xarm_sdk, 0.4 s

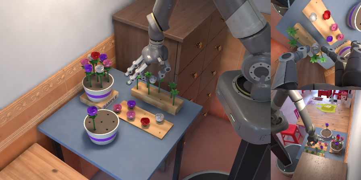R 334 -349 974, 5 0 -100, 100 4 5, 34, tips 0 -31 176, 30 115 165, 0 27 178, -30 115 165. Base. Camera 574 713 1827, -11 -75 -65, -99 15 0
arm.set_servo_cartesian([334.4, -349.3, 974.4, 177.3, -0.1, 92.3])
arm.set_gripper_position(191)
arm.move_thumb(0.0, -30.6, 175.5)
arm.move_index(30.3, 115.1, 164.9)
arm.move_middle(0.0, 27.0, 177.9)
arm.move_ring(-30.3, 115.1, 164.9)
base.move(0.0, 0.0, 0.0)

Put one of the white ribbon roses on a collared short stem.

arm.set_servo_cartesian([306.5, -383.8, 1024.0, 177.8, 0.0, 64.7])
arm.set_gripper_position(177)
arm.move_thumb(0.0, -29.4, 175.5)
arm.move_index(30.3, 120.7, 160.9)
arm.move_middle(0.0, 25.5, 177.8)
arm.move_ring(-30.3, 120.7, 160.9)
